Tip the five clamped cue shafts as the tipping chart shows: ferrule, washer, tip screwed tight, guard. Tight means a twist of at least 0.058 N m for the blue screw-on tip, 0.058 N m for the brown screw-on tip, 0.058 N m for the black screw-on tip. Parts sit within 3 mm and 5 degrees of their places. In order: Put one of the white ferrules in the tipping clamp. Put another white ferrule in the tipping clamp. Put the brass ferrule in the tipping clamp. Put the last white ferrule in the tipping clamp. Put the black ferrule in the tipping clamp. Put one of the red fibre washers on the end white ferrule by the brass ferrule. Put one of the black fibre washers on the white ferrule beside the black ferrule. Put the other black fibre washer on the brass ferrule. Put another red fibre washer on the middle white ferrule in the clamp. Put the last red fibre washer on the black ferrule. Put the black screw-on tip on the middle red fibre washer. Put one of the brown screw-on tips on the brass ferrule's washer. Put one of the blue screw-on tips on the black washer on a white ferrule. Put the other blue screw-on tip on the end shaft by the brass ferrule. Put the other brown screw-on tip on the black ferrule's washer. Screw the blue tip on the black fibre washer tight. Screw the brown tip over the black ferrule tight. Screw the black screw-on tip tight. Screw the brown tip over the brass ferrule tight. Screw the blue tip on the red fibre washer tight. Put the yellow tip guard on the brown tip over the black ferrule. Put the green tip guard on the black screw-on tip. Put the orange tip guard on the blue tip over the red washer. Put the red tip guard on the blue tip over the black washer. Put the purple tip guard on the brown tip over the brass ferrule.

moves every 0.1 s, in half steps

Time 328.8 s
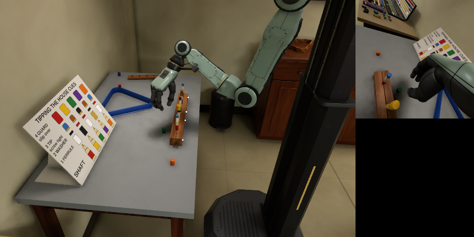C534 R486659507500600500425500434030t519531648i531580650m508580650r487548580e575635491

R494540495500464500500
R495540496500464500500
R497540498500464500500
R498540499500464500500
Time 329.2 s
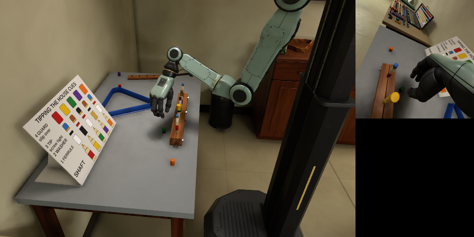C534 R485669506500600501446500416030t519531648i531580650m508580650r487548580e570633494

R497540498500464500500
R498540499500464500500
R498540499500470500500
R500538500500476500500
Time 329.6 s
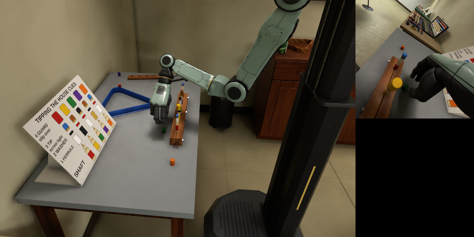C534 R485678506500600500469500405030t519531648i531580650m508580650r487548580e565631496

R500532500500484500500
R501526498500490500500
R501516498500494500500
R500508500500496500500
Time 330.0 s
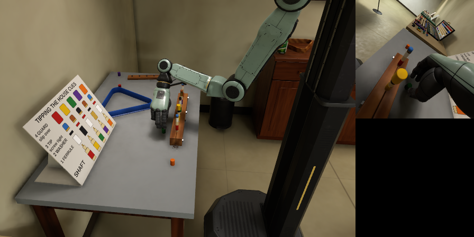C534 R485683506500600500476500403030t519531648i531580650m508580650r487548580e563630497

hold
hold
hold
R500524500
R499544502
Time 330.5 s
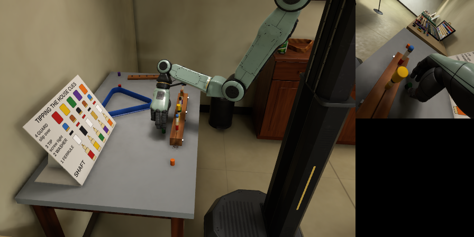C534 R485685506500600500477500403030t519531648i531580650m508580650r487548580e563630497

R499536502
R499518502
R500508500
R501504498
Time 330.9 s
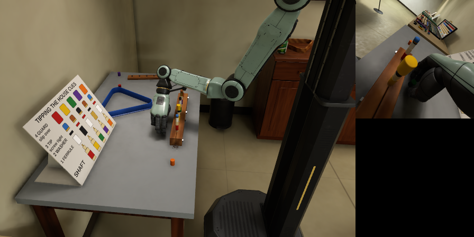C534 R484690506500600500477500403030t519531648i531580650m508580650r487548580e562630497

hold
hold
hold
Rt500502500i500497500m500497500
Rt500504500i500496500m500495500
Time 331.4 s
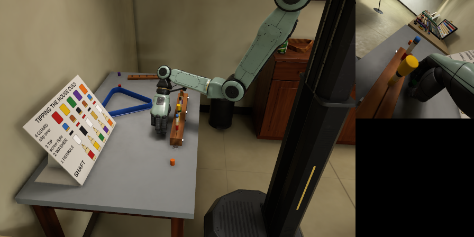C534 R485691506500600500477500403029t519532648i531580650m508580650r487548580e563630497

Ri500496500
Rt500503501i500496500m500495500
Rt500503500i500496500m500495500
Rt500503500i500496500m500495500
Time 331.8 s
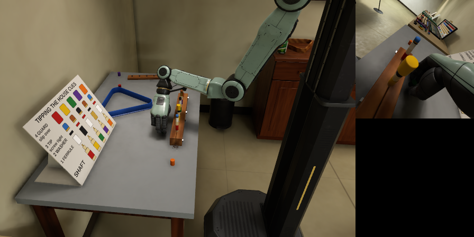C534 R485691506500600500477500403019t519536649i531574650m508573650r487548580e563630497

Rt500505500i500496500m500495500
Ri500496500m500495500
Rt500504500i500495500m500495500
Rt500501500i499500500m500499500
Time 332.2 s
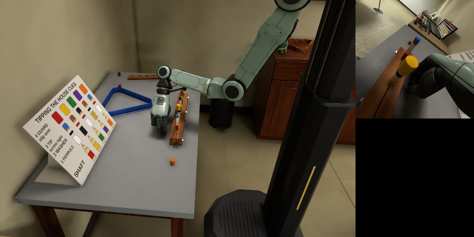C534 R485691506500600500477500403011t519539649i531570650m508568650r487548580e563630497

Rt501505498i499499499m500499498r500500499
Rt501510497i499497498m500497497r500500496
Rt501511497m500496498
Rt501509498i499495499r500500496
